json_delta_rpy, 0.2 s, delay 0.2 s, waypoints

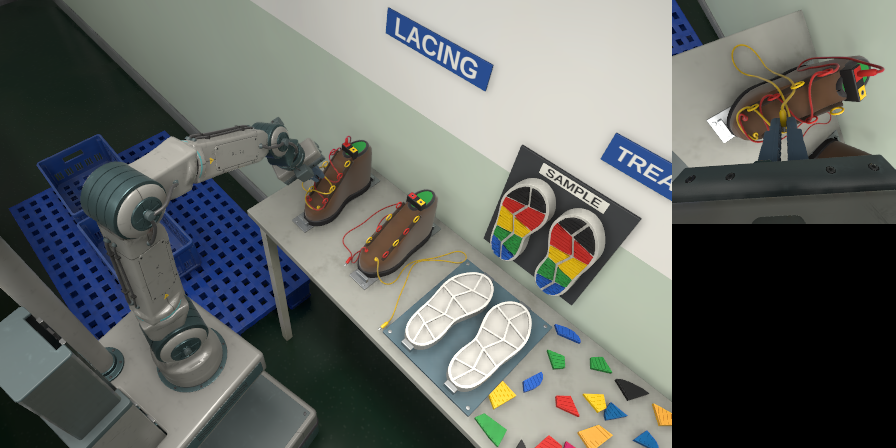R 541 -12 151, 52 -13 -84, 70 -49 52, 7. Camera -97 -545 1034, 49 36 -79, 59 -80 0

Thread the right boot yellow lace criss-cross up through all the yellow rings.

{"arm": {"position": {"x": -69.9, "y": 10.5, "z": -50.0}, "rotation": {"roll": 12.7, "pitch": 15.6, "yaw": -28.7}, "grip": 0.00}}
